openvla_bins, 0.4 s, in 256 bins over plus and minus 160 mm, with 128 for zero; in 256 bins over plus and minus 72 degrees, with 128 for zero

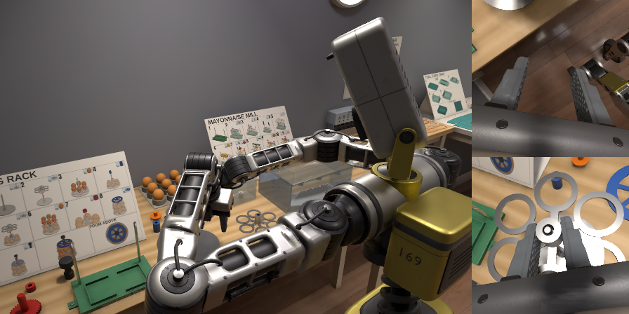R -133 139 1094, -66 51 55, 40 -38 83, 24. L -58 170 899, 7 72 69, 98 9 -20, 48. Base. Camera 1617, 0 -91 -41

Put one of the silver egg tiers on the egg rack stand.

128 186 154 128 128 128 0 128 128 128 128 128 128 111 128 128 128
